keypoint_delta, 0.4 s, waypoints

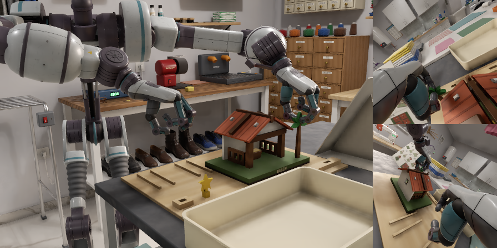R -39 263 950, 25 97 -8, 91 -26 -31, 14, tips 24 34 133, 26 83 135, 9 54 93. L 328 262 1022, 5 100 -6, -68 8 73, 0, tips 24 -43 133, 27 -68 135, 9 -56 78. Camera 396, -1 24 97, 100 3 0

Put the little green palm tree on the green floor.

R500500499494501502503499499t500500500i501499500m500500499 L501509499495501505501501499t501494497i501506497m500500500
